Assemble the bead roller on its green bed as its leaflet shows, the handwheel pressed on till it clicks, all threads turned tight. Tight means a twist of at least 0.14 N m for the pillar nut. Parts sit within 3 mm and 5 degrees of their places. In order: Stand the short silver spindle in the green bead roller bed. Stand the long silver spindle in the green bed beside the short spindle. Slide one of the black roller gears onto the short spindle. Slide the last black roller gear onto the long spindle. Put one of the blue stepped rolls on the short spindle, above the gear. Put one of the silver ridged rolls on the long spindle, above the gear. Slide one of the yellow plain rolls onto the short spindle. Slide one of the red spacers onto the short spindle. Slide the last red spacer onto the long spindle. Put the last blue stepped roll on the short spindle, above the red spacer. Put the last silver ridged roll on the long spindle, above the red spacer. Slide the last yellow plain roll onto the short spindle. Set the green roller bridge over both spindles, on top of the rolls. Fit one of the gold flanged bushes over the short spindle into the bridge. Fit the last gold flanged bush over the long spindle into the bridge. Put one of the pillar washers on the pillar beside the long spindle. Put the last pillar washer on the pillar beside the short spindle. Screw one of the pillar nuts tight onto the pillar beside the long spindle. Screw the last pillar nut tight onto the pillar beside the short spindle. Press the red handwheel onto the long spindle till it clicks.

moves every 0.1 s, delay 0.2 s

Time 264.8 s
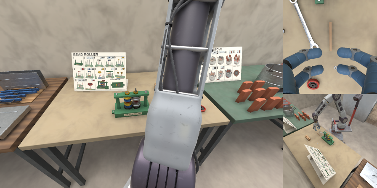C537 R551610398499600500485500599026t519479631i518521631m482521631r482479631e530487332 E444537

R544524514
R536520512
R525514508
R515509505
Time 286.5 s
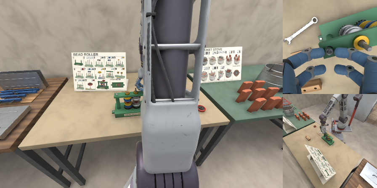C537 R506597388500600501401500513016t519483631i518516631m482516630r482484631e510476313 E444537

Ri500495500
Rt500504500i500495500m500495500r500505500
Rt500499500i500494500m500494500r500505500
Rt500498499i500499499m500494499r500505499
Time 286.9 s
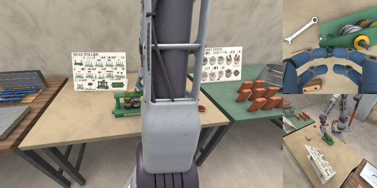C537 R506597388500600500401500513008t519488631i518512631m482512631r482489631e510476313 E444537

Rm500494500r500505500
Rt500504498i500494497m500496498r500504498
R500500500500501500500t500505498i500493497m500496497r500504497
R502500500500508500500i500492497r500504497
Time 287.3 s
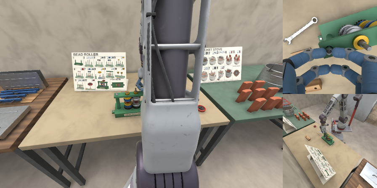C537 R506597388500600500401500513008t519487630i518511631m482507631r482493631e510476313 E444537

R503500499500517500500
R505500498500529500500
R506501497500540500500t500505498i500492496m500496498r500504498
R507501495500551500500t500505497i500491495m500495497r500505497
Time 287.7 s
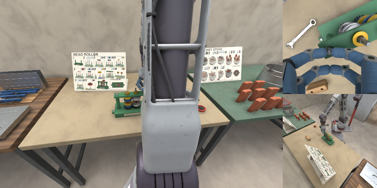C537 R507596388500600500407500536007t519488631i518511631m482506630r482494630e510476313 E444537

R507501493500558500500
R505501492500561500500t500506497i500489494m500493496r500507496
R503501491500561500500
R501501490501561500500t500507496i500487493m500492495r500508495
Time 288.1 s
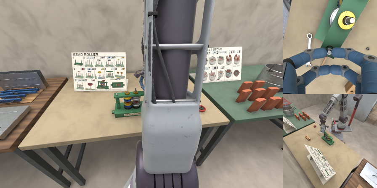C537 R510596386500600500461500592007t519488631i518511631m482506630r482494629e511475311 E444537

R499501490501561500500
R496501491500561500500t500508495i500486491m500490494r500509494
R494501492500561500500
R492501493500562500500t500509494i500484490m500489493r500511493
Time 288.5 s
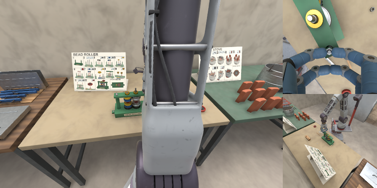C537 R510597382500600500547500588007t519488631i518511631m482506629r482494629e511474308 E444537

R491501495501562500500
R490501497500561500500t500510494i500482489m500488492r500512493
R490501499500557500500
R493501500500536500500t500511493i500481488m500486491r500513491
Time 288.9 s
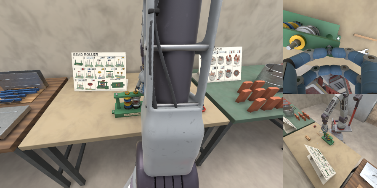C537 R507597379500600500598500519007t519488630i518511631m482506629r482495629e510474306 E444537

R497501501500514500500
Rt499512492i500479486m500485489r500515490
hold
Rt500510494i500483489m500488492r500512492
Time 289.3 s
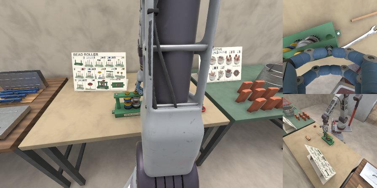C537 R505597379500600500599500486007t519488631i518511631m482505629r482495629e510474306 E444537

R500501500500497500500t500503498i500494497m500495498r500504498
R500501501500495500500t501500500i500500501m500500501r500500501
R501501501500490500500t500499500i500501500m500501500r500499500
R502501501500483500500t500498500i500501500
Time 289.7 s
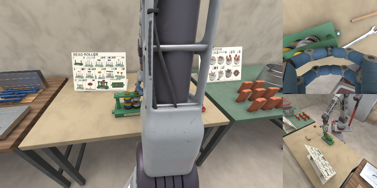C537 R505597379500600500599500489007t518488630i518511631m482506630r482494629e510474306 E444537

R504501501500472500500t500498500i500502500m500501499r500499499
R506500501500461500500t500496500i500504500m500502499r500498499
R507500503500450500500t500496500i500506500m500507500r500493500
R507500505499443500500t500498500i500504500m500508501r500492501
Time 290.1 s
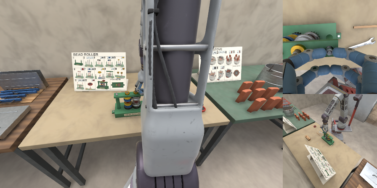C537 R507597380500600501596500526012t519486631i518514631m482508629r482492629e510474306 E444537

R507500507499439500500i500501499
R506500507500439500500
R503500508500439500500
R501500509500438499500
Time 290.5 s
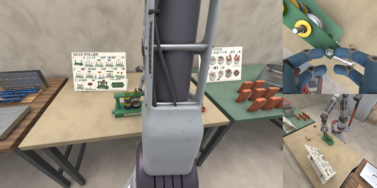C537 R510597382500600500544500590017t519483631i518517631m482515630r482485630e511475308 E444537

R500500510500438499500
R498500509500439500500
R495500508499439500500
R494500507499438500500
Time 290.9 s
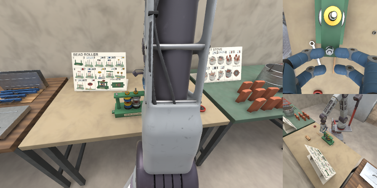C537 R510597386500600500458500591017t519484631i518517630m482515630r482485630e511476311 E444537

R492500506500438500500
R492500504500443500500
R495500502500464500500
R499500500500486500500
